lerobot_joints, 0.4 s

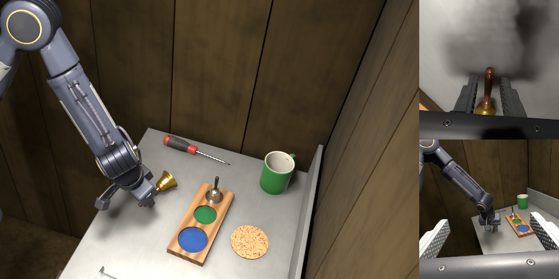R joints 5 -4 -1 133 78 66 53, 340 -54 346, 27 96 -8, 96 -28 -7, 110. L joints 20 33 3 112 -73 35 107, 439 381 19, 15 31 -94, -89 45 0, 30. Torso joints 540. Camera 714 -243 942, -14 69 -71, 95 29 9
{"right_j1.pos": 4.7, "right_j2.pos": -3.6, "right_j3.pos": -0.7, "right_j4.pos": 133.4, "right_j5.pos": 78.2, "right_j6.pos": 66.4, "right_j7.pos": 53.3, "right_grip.pos": 100, "left_j1.pos": 19.6, "left_j2.pos": 33.0, "left_j3.pos": 2.6, "left_j4.pos": 112.4, "left_j5.pos": -73.3, "left_j6.pos": 35.5, "left_j7.pos": 106.7, "left_grip.pos": 27, "t1.pos": 540.5}

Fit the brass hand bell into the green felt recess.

{"right_j1.pos": 4.7, "right_j2.pos": -3.6, "right_j3.pos": -0.7, "right_j4.pos": 133.4, "right_j5.pos": 78.2, "right_j6.pos": 66.4, "right_j7.pos": 53.3, "right_grip.pos": 100, "left_j1.pos": 19.5, "left_j2.pos": 33.1, "left_j3.pos": 2.2, "left_j4.pos": 112.7, "left_j5.pos": -74.3, "left_j6.pos": 34.6, "left_j7.pos": 107.8, "left_grip.pos": 0, "t1.pos": 540.5}
